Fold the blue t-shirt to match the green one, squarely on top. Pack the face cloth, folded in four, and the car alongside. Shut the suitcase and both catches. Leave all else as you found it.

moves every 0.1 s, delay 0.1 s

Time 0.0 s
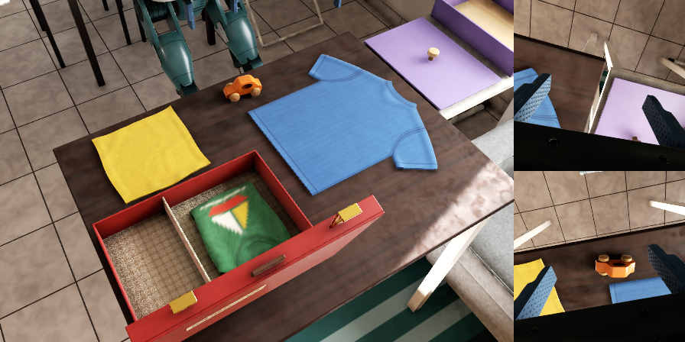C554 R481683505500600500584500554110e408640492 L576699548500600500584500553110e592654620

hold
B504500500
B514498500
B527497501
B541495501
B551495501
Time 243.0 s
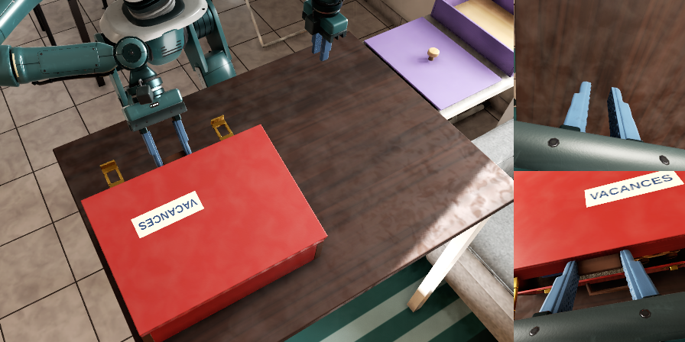C554 R467688397533574442413500451050e375640415 L546696485500600500552500415022e578630552

R500511503503499501500
R500508502
R501502501
hold
hold
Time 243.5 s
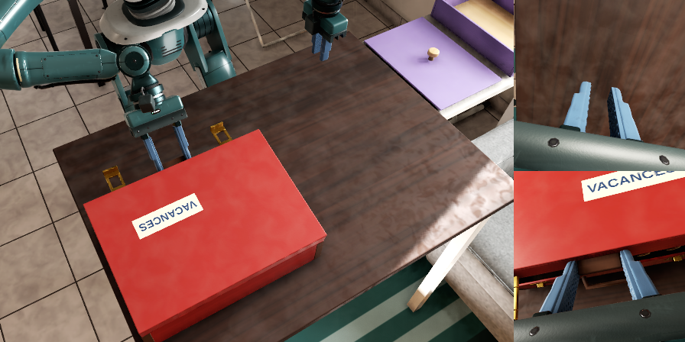C554 R466693399531577444413500451050e375640415 L546696485500600500552500415022e578629552

R501502501
R501505501501499500500
R500507502502499501500
R500508502
R500509502502499501500
R500510502502499501500
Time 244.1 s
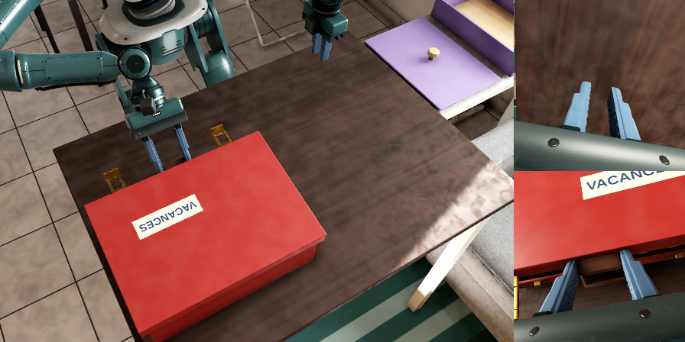C554 R466696399531578445413500451050e376641415 L546696485500600500552500415022e578629552

R500511502503499501500
R500511502
R500511502502499501500
R501511501502499501500
R501510501503499501500
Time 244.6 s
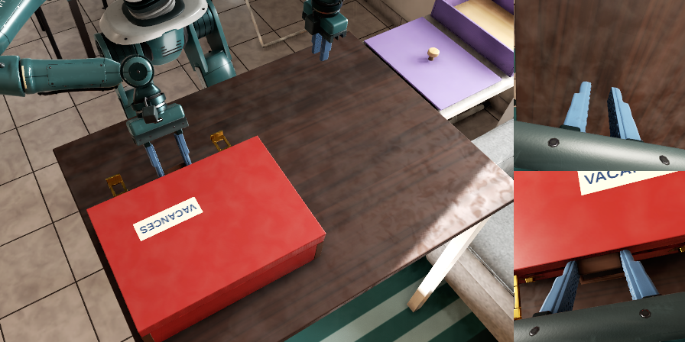C554 R465701400529580447413500451050e376644415 L546696485500600500552500415022e578629552

R501508501
R501507501
R501506501501498500500
R501505500
hold
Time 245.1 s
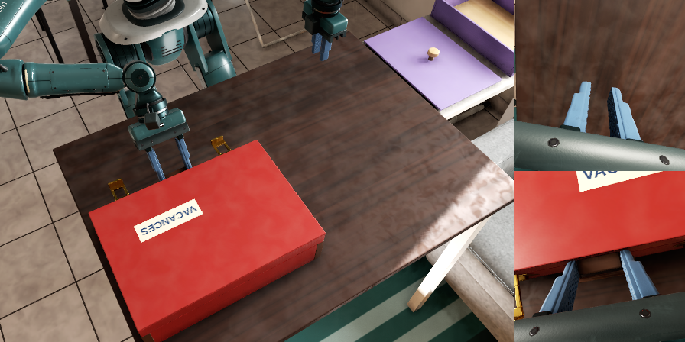C554 R465705401529581449413500451050e377645415 L546696485500600500552500415022e578629552

hold
R501503501502498500510
R501501501502498500512
hold
R500499502501499500511
R499496503
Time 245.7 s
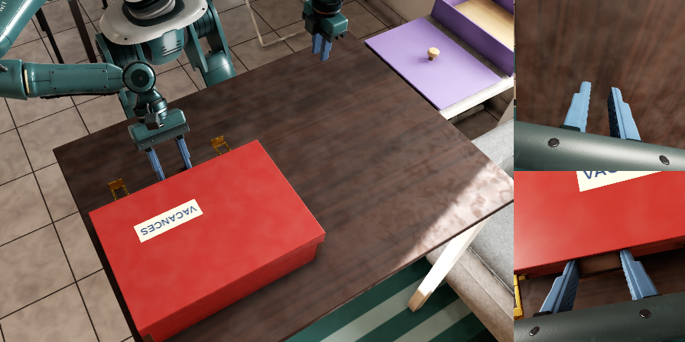C554 R465705401528581449413500451050e377645415 L546696485500600500552500415022e578629552

R498492506502499500510
R497488507502499501500
R497488506502499501497
R498489507
R499490509502500501489
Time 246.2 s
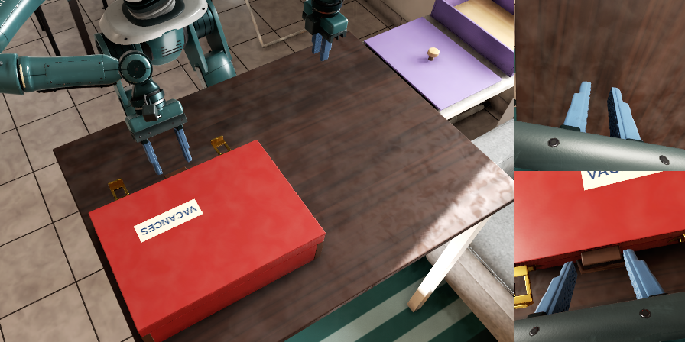C554 R464700404528583452413501450057e376643415 L546696485500600500552500415022e578629552

R503492512e508494496
R508493514502500502485
R513494518502500502500
R518494521502500501484
R520496522502500501500
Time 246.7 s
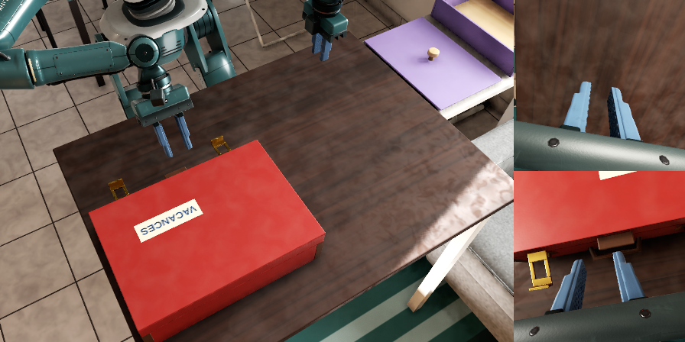C554 R468696411527585455413500450030e381641413 L546696485500600500552500415022e578630552

R520498521502500501487
R521501521502500501500
R522503521502500501493
R521504520502500501500
R518505516502500501495e527503500
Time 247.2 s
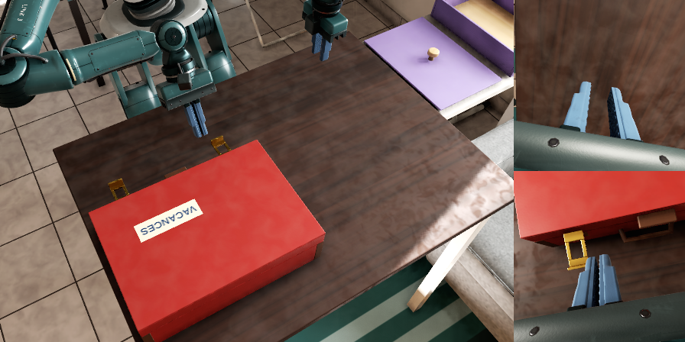C554 R479696422525587458413500450002e397644410 L546696485500600500552500415022e578630552

R512506511
R508507505
R504509502
R503508499
R502505499
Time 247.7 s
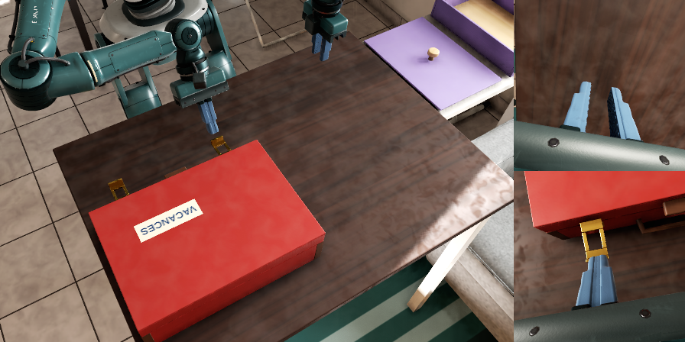C554 R484700426524588459413500450000e406646410 L546696485500600500552500415022e578629552

hold
hold
hold
R501504500
R503508500
R503511500499500500500
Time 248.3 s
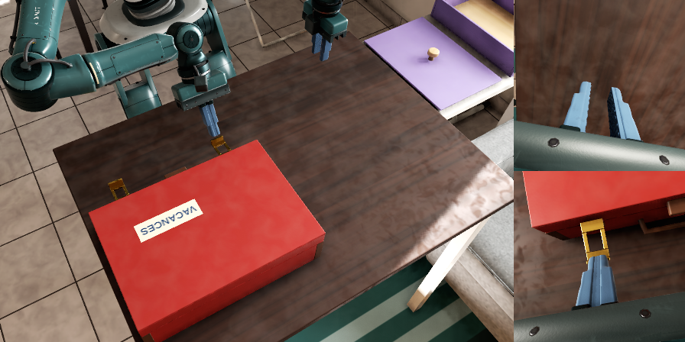C554 R485702426524588459413500450000e406647410 L546696485500600500552500415022e578629552

R501511499498500499500
R500511499498500499500
R500510498498500499500
R501509498498500499500
R501508498498500499500
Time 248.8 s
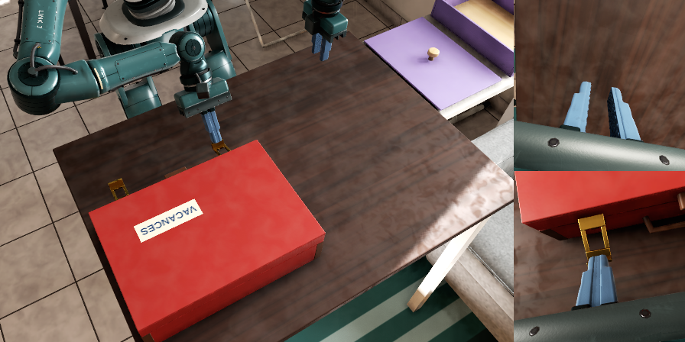C554 R486707426525586456413500450000e407650411 L546696485500600500552500415022e578629552

R501509498498500499500
R501509498498500499500
R501508498498500498500
R502507497
R502507496499500499500
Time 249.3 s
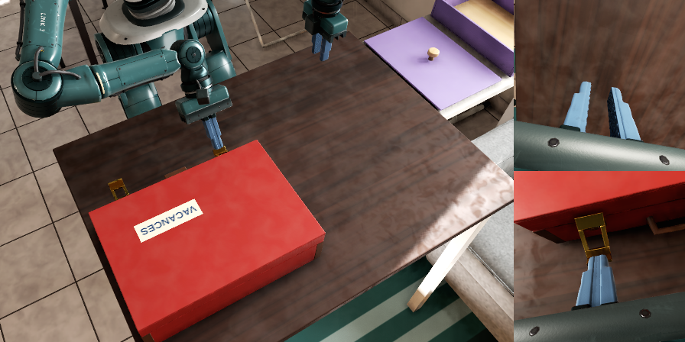C554 R486711425528584453413501450000e407653412 L546696485500600500552500415022e578629552

R503507496498500499500
R503507496498500499500
R503506495498500499500
R503506495498500499500
R503505494498500499500e502500500
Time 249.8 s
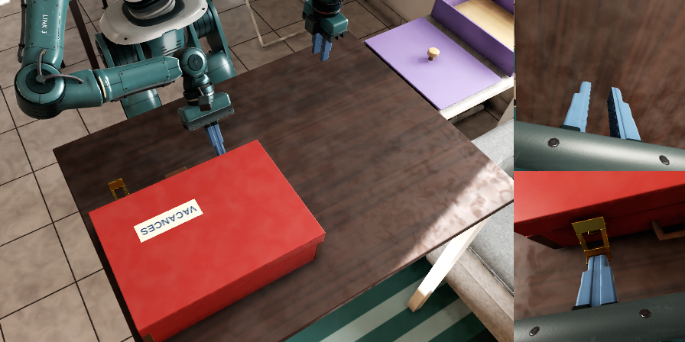C554 R488715422529582450413500450000e407655413 L546696485500600500552500415022e578629552

R503505494498500499500e502500500
R504504494e501500500
R502503497499500499500e501500500
hold
hold
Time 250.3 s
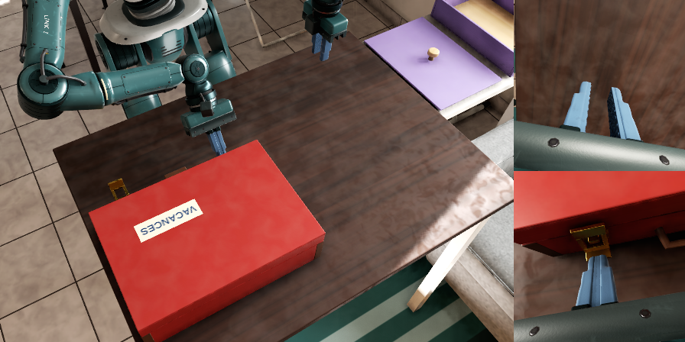C554 R489717420530580448413500450000e408655413 L546697485500600500552500415022e578629552

R500499499
hold
hold
R502501498
R503503496499500499500
R503503495
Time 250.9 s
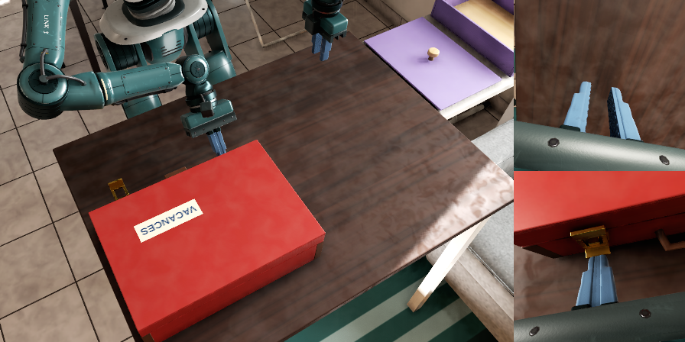C554 R490717419530580448413500450000e408655413 L546696485500600500552500415022e578630552

R502502495499500499500
R502501496499500500500
R502501497499500500500
hold
hold
R499496501500500500500
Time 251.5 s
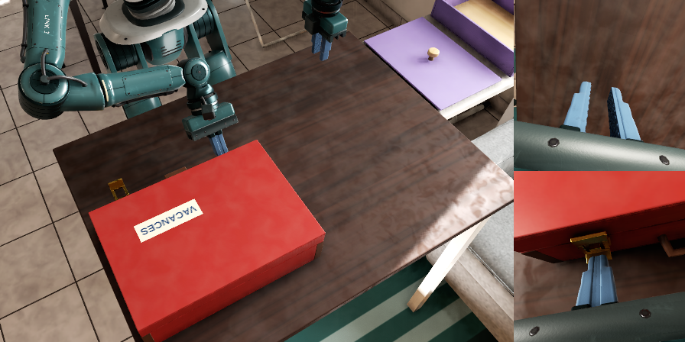C554 R490718418531579447413500450000e408656413 L546696485500600500552500415022e578630552

R496491504501500500500
R494488507502500501500
R492487509502500501500
R490486507502500501500
R487486504502500502500
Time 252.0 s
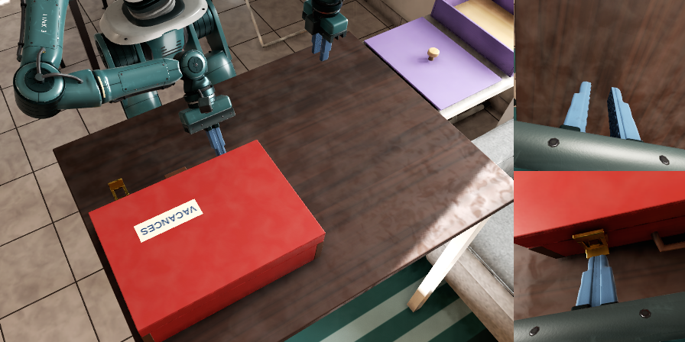C554 R488713420530580448413501450000e407654412 L546696485500600500552500415022e578630552

R481485500503500502500
R475484497503500502500
R470485493503500501500
R468487490503500501500e463483501
R467488488503500502500
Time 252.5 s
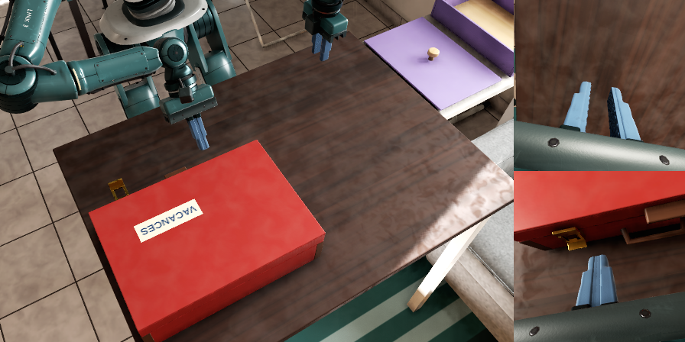C554 R477705420528583452414501450000e395648411 L546696485500600500552500415022e578630552

R468489488502500502500
R467490487502501501500
R465490485502501501500
R465492484502500501500
R466494483
